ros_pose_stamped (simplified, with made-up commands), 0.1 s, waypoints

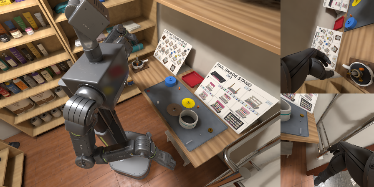R 380 -199 138, 0 0 -100, 100 0 0, 81, tips 13 -10 103, 18 89 104, 3 90 105, -11 90 102, -24 88 86. L -38 657 288, -8 35 -93, -98 -21 0, 20, tips 13 -23 105, 20 -55 105, 5 -56 105, -8 -34 55, -18 -33 50. Base. Camera 399 -407 925, -26 60 -75, 96 27 -11
right_pose: {position: {x: 0.3796, y: -0.1991, z: 0.1382}, orientation: {x: 0.707, y: 0.707, z: 0.001, w: 0.001}}
right_gripper: {position: 0.0806}
right_thumb: {thumb_x: 0.0126, thumb_y: -0.0104, thumb_z: 0.1033}
right_index: {index_x: 0.0177, index_y: 0.0890, index_z: 0.1043}
right_middle: {middle_x: 0.0033, middle_y: 0.0896, middle_z: 0.1053}
right_ring: {ring_x: -0.0105, ring_y: 0.0899, ring_z: 0.1022}
right_little: {little_x: -0.0237, little_y: 0.0879, little_z: 0.0858}
left_pose: {position: {x: -0.0381, y: 0.6569, z: 0.2881}, orientation: {x: -0.766, y: 0.616, z: 0.142, w: 0.113}}
left_gripper: {position: 0.0199}
left_thumb: {thumb_x: 0.0130, thumb_y: -0.0232, thumb_z: 0.1050}
left_index: {index_x: 0.0201, index_y: -0.0555, index_z: 0.1054}
left_middle: {middle_x: 0.0050, middle_y: -0.0559, middle_z: 0.1054}
left_ring: {ring_x: -0.0079, ring_y: -0.0339, ring_z: 0.0549}
left_little: {little_x: -0.0182, little_y: -0.0328, little_z: 0.0496}
base: {forward: 0.0000, left: 0.0000, turn_left: 0.000}

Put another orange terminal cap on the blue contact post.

right_thumb: {thumb_x: 0.0125, thumb_y: -0.0103, thumb_z: 0.1033}
left_pose: {position: {x: -0.0076, y: 0.6537, z: 0.2669}, orientation: {x: -0.762, y: 0.621, z: 0.141, w: 0.114}}
left_gripper: {position: 0.0206}
left_thumb: {thumb_x: 0.0129, thumb_y: -0.0233, thumb_z: 0.1050}
left_index: {index_x: 0.0202, index_y: -0.0549, index_z: 0.1054}
left_middle: {middle_x: 0.0049, middle_y: -0.0558, middle_z: 0.1054}
left_ring: {ring_x: -0.0079, ring_y: -0.0339, ring_z: 0.0544}
left_little: {little_x: -0.0181, little_y: -0.0328, little_z: 0.0497}
base: {forward: -0.0002, left: 0.0000, turn_left: 0.000}
